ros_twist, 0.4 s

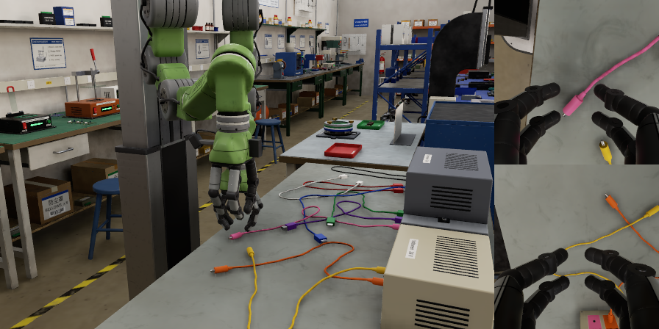R 359 -439 190, 0 0 -100, 0 100 0, 18, tips 18 -17 147, 18 17 147, -18 17 147, -18 -17 147. L 231 -159 38, 0 0 -100, 98 21 0, 37, tips 18 27 147, 18 -26 147, -18 -27 147, -18 27 147. Base. Camera 723 -1170 487, -40 88 -25, 91 41 -2

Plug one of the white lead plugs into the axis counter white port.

right_twist: {linear: {x: 0.000, y: 0.000, z: 0.000}, angular: {x: 0.00, y: 0.00, z: 0.00}}
right_gripper: {position: 0.018}
right_thumb: {thumb_x: 0.000, thumb_y: 0.000, thumb_z: 0.000}
right_index: {index_x: 0.000, index_y: 0.000, index_z: 0.000}
right_middle: {middle_x: 0.000, middle_y: 0.000, middle_z: 0.000}
right_ring: {ring_x: 0.000, ring_y: 0.000, ring_z: 0.000}
left_twist: {linear: {x: 0.005, y: -0.025, z: 0.097}, angular: {x: -0.01, y: -0.01, z: 0.06}}
left_gripper: {position: 0.037}
left_thumb: {thumb_x: 0.000, thumb_y: 0.000, thumb_z: 0.000}
left_index: {index_x: 0.000, index_y: 0.000, index_z: 0.000}
left_middle: {middle_x: 0.000, middle_y: 0.000, middle_z: 0.000}
left_ring: {ring_x: 0.000, ring_y: 0.000, ring_z: 0.000}
cmd_vel: {linear: {x: 0.000, y: 0.000}, angular: {z: 0.000}}
